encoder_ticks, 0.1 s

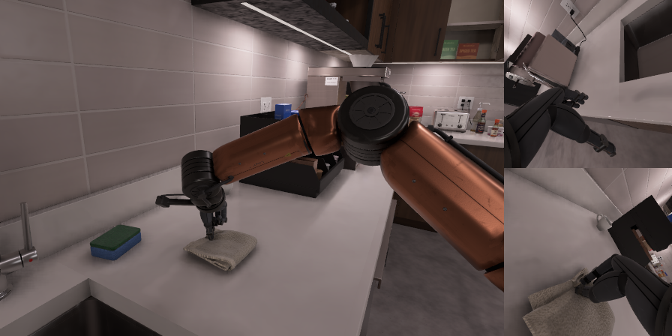R joints 72 34 38 79 96 -70 -74, 322 -688 27, -3 -5 -100, -40 -91 6, 0, tips 13 30 105, 14 43 105, 5 37 60, -8 34 54. L joints -12 27 12 102 117 -39 -118, 537 51 121, 0 0 -100, -100 0 0, 81, tips 13 10 103, 18 -89 104, 3 -89 105, -11 -90 102. Torso joints 24. Camera 417 -61 372, -28 -92 -28, -96 28 3
2863,2440,2486,2945,3142,1251,1204,0,13,30,105,14,43,105,5,37,60,-8,34,54,1908,2352,2188,3203,3376,1606,707,81,13,10,103,18,-89,104,3,-89,105,-11,-90,102,24

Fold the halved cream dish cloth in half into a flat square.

2864,2437,2486,2945,3144,1251,1202,0,20,72,77,24,4,75,5,37,57,-8,33,51,1908,2353,2188,3203,3376,1606,707,81,13,10,103,18,-89,104,3,-89,105,-11,-90,102,24
